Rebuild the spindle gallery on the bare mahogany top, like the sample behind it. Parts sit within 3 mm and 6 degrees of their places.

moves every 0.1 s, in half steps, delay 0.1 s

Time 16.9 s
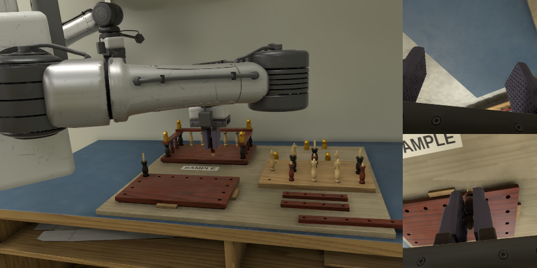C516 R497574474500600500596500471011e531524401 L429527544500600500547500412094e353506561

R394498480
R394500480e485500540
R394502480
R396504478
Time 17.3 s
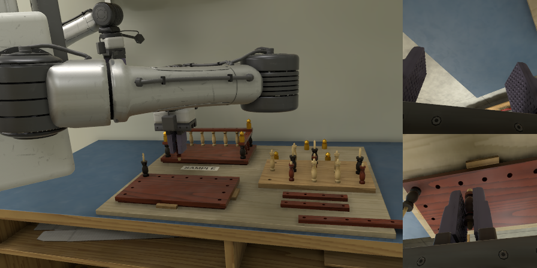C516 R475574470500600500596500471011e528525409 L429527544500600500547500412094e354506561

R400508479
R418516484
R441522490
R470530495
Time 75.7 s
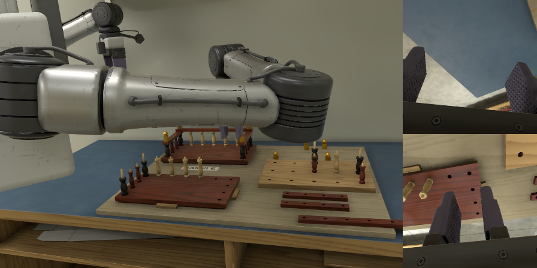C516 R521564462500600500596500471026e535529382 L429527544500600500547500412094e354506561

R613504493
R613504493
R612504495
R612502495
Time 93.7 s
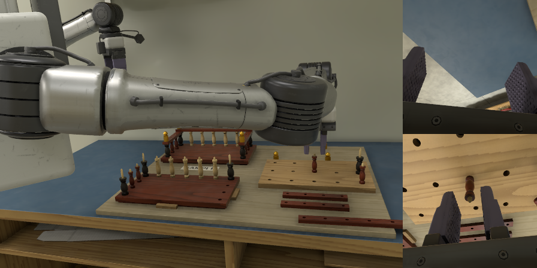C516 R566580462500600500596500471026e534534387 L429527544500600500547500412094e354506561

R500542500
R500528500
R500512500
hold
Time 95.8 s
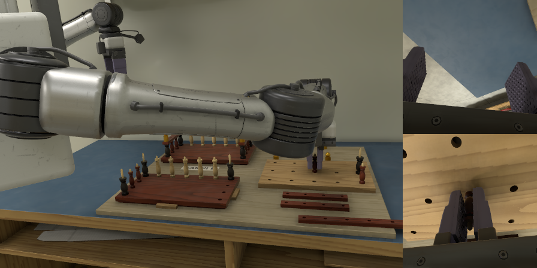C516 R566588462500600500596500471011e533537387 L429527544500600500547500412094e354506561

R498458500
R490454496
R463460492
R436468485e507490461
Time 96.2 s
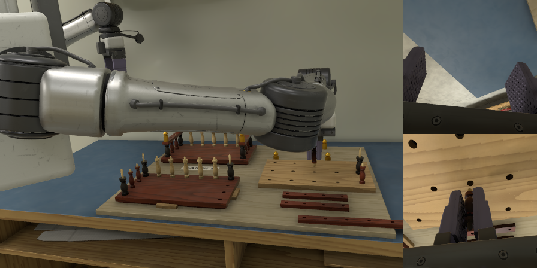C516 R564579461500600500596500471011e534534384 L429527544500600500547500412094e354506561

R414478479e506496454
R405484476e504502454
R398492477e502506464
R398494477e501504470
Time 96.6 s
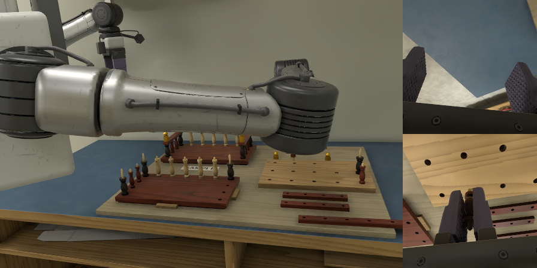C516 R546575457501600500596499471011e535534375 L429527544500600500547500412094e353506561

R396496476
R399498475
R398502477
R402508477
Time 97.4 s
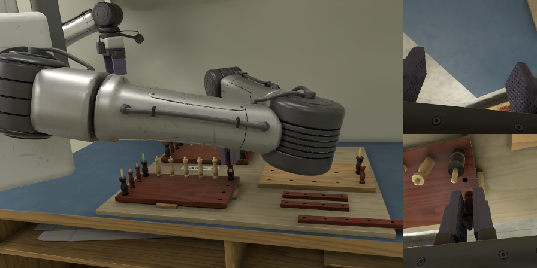C516 R510578449500600500596500471011e534540371 L429527544500600500547500412094e354506561

R500522500
hold
R500502500
hold
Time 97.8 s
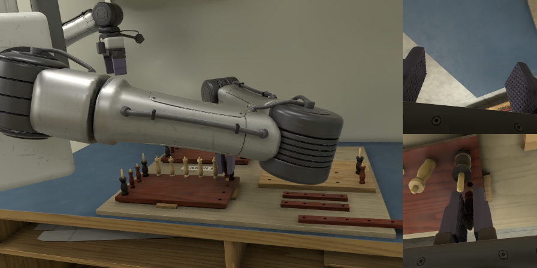C516 R510582448500600500596500471011e533541371 L429527544500600500547500412094e354506561

hold
R500506502
R502512502
R502516500
R500516500
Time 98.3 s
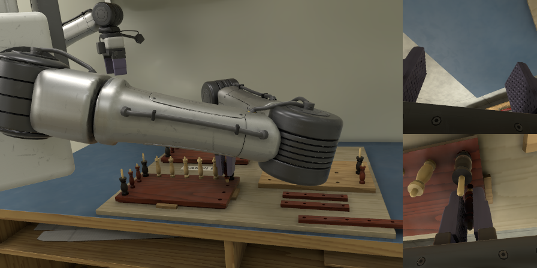C516 R510583449500600500596500471011e533543371 L429527544500600500547500412094e354506561

R500516500
R500516500
R500514500
R500510500
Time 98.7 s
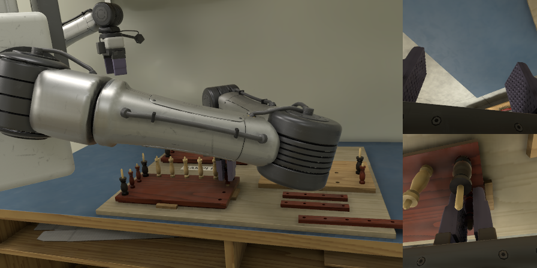C516 R510587449500600500596500471011e533544370 L429527544500600500547500412094e354506561

hold
hold
R500504500500500500510
R500504500500500500508
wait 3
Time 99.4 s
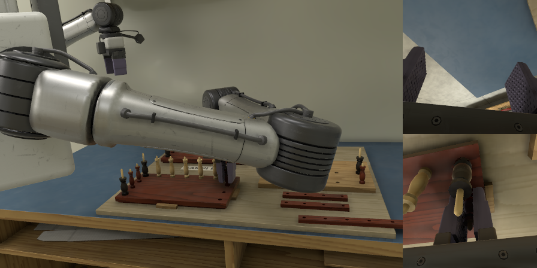C516 R510587449500600500596500471013e533545370 L429527544500600500547500412094e354506561

hold
R500490500
R500472500
R502448500
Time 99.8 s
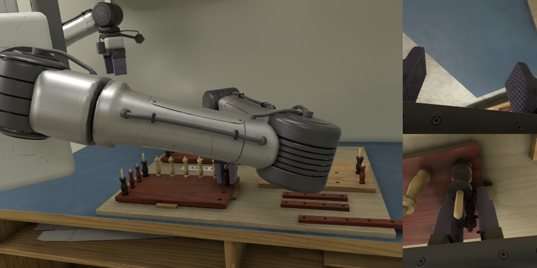C516 R510586449500600500596500471019e533544371 L429527544500600500547500412094e354506561

R502424500e511454506
R514416498500500500507
R539426494
R566446493
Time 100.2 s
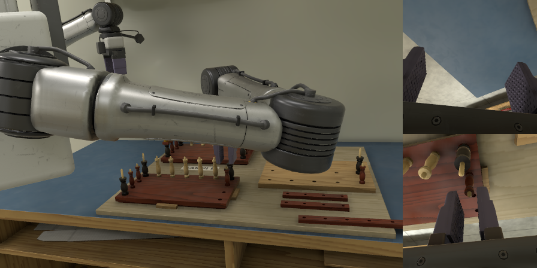C516 R512571449500600500596500471019e535534370 L429527544500600500547500412094e353506561

R587464490
R599480488
R604492487
R603498489
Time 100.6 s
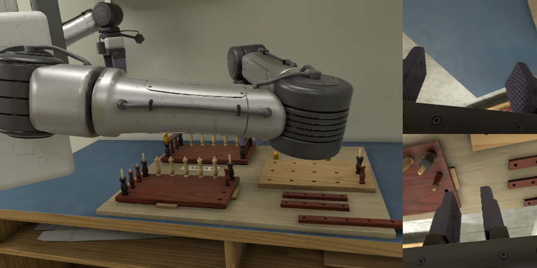C516 R530564446500600500596500471026e535530365 L429527544500600500547500412094e353506561

R605504489
R605506489
R605508489
R603510489
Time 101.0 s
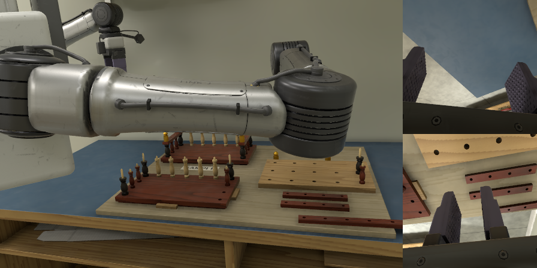C516 R552565444499600500596501471026e536529365 L429527544500600500547500412094e353506561

R603512489
R603514489e502490527
R603518489e502490537
R589524491e501496541
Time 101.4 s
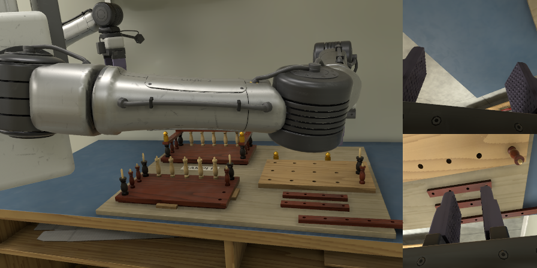C516 R574567442499600500596501471026e536528371 L429527544500600500547500412094e353506561

R564532495
R537536498
R514540500
R504532501
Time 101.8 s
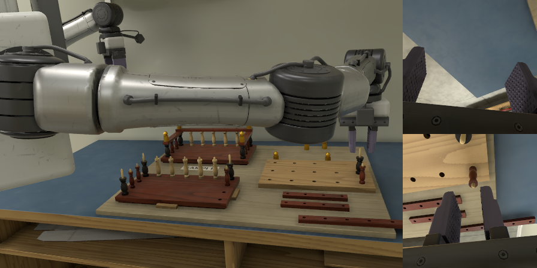C516 R586574440499600500596501471026e536530376 L429527544500600500547500412094e354506561

R500516500
hold
hold
R498512498
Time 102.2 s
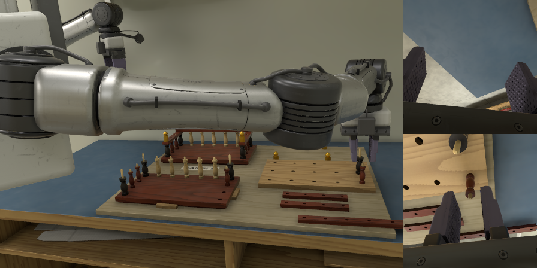C516 R586577440500600500596500471026e535531376 L429527544500600500547500412094e354506561

R499526496
R499542496
R498548498
R498542500
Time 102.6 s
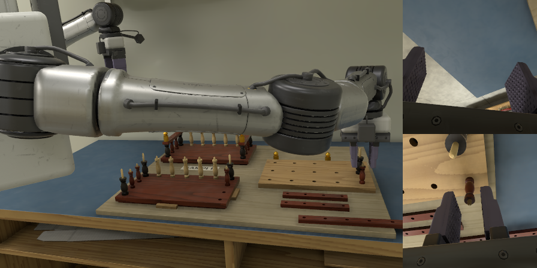C516 R586583439500600500596500471026e535534376 L429527544500600500547500412094e354506561

R500528500
R500512500
hold
R500500500
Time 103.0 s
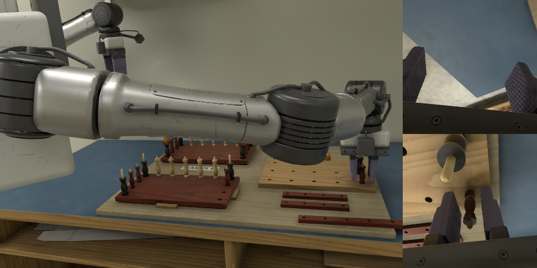C516 R586588439500600500596500471026e534536376 L429527544500600500547500412094e353506561

R500500500500500500474
hold
hold
hold
hold
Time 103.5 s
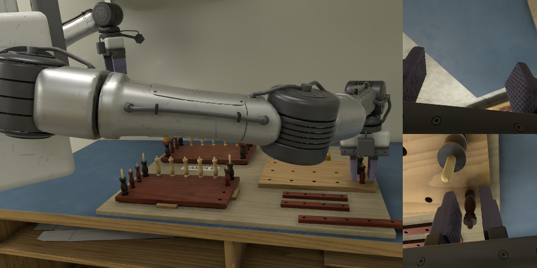C516 R586588439500600500596500471015e534536376 L429527544500600500547500412094e353506561

hold
hold
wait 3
R500484500
R500468500
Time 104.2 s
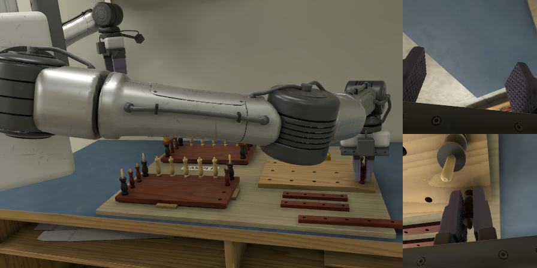C516 R586587439500600500596500471011e534536376 L429527544500600500547500412094e354506561

R496456501
R484456501
R449462500e503484460
R417472498e503490448
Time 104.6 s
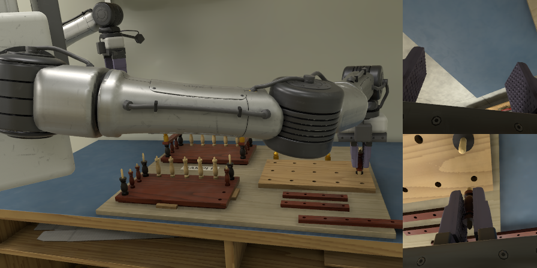C516 R581578440500600500596500471011e535532372 L430527544500600500547500412094e353506561

R395482498e499498445
R387488499
R384492501
R384492501
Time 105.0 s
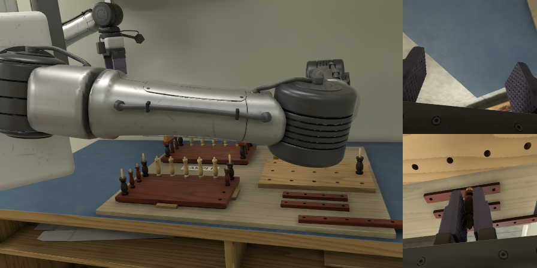C516 R559575439501600500596499471011e535533361 L429527544500600500547500412094e353506561

R384494501
R386496501
R386500501e499504496
R384502501
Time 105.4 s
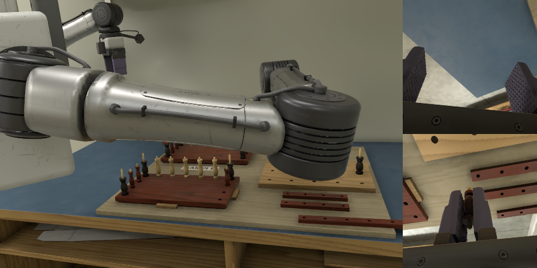C516 R535574439501600500596499471011e534535358 L429527544500600500547500412094e353506561

R384502501
R386506501
R404516502
R427526502
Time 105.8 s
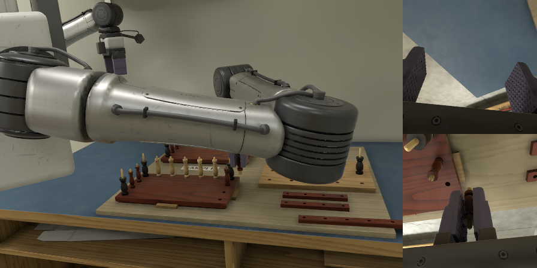C516 R513575439501600500596499471011e534538361 L429527544500600500547500412094e354506561

R459532501
R486534500
R500522500
hold
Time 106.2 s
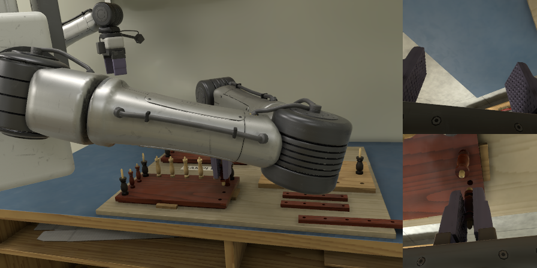C516 R507581439500600500596500471011e533542362 L429527544500600500547500412094e354506561

R500500500
hold
R500502500
R500508500
R500514498
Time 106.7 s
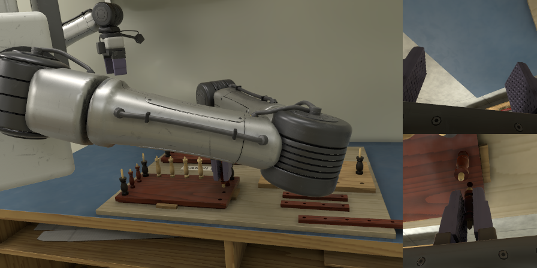C516 R507582439500600500596500471011e533542362 L429527544500600500547500412094e354506561

R500516498
R500516498
R500516500
R500514500
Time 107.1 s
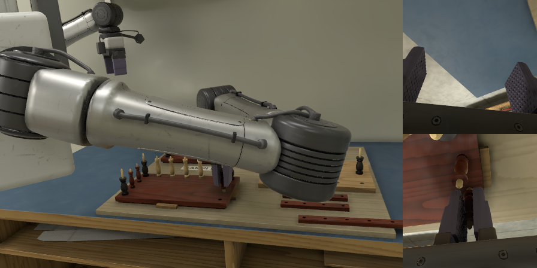C516 R507585439500600500596500471011e532544362 L429527544500600500547500412094e354506561

R500512500
R500510500
hold
hold
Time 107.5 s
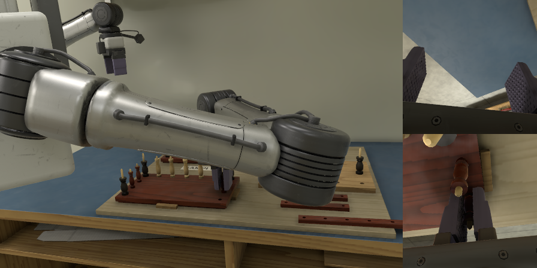C516 R507587439500600500596500471011e532545361 L429527544500600500547500412094e354506561

R500504500500500500510
R500504500500500500508
hold
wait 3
R500490500
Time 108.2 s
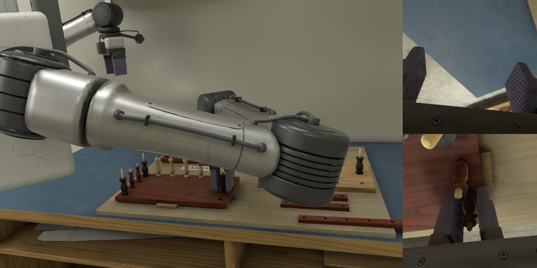C516 R507588439500600500596500471019e532545361 L429527544500600500547500412094e353506561

R500472500
R500446500
R502424500
R515418505500500500509
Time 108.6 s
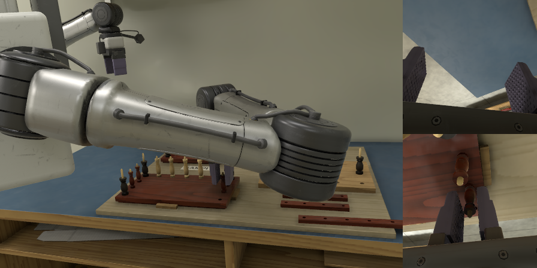C516 R507580439500600500596500471019e533540362 L429527544500600500547500412094e354506561

R539426509
R565442513
R587458515e506462499
R599472517
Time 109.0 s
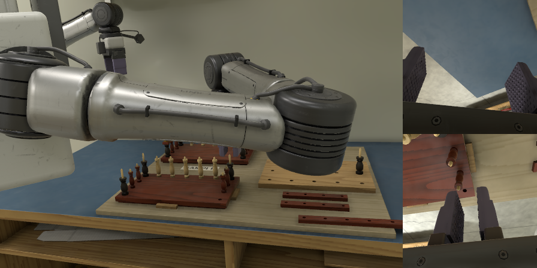C516 R517566441500600500596500471019e535532363 L429527544500600500547500412094e354506561

R603482517
R602490519
R604494522
R604496520
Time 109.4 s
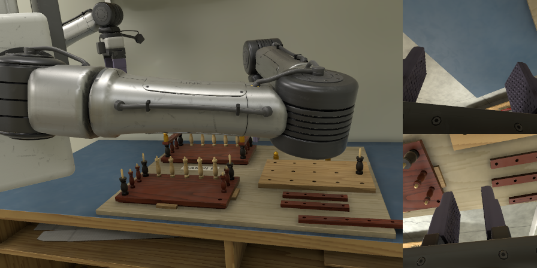C516 R538562445499600500596501471028e536529365 L429527544500600500547500412094e354506561

R604498520
R604502520
R604504522
R604506522e499484555
